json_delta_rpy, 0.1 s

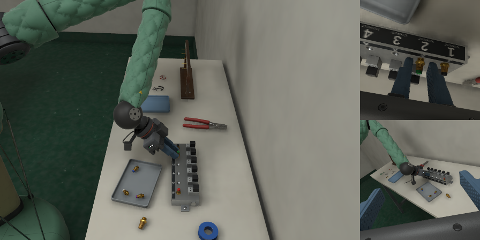R 648 -92 1227, -5 98 -19, 100 3 -9, 110. L 591 502 849, 49 49 -72, -71 71 0, 22. Camera 1085 -32 1563, -52 58 -62, 72 69 5

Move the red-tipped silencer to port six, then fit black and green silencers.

{"left": {"position": {"x": 0.7, "y": 1.6, "z": 0.0}, "rotation": {"roll": -2.9, "pitch": 2.9, "yaw": 0.2}}}
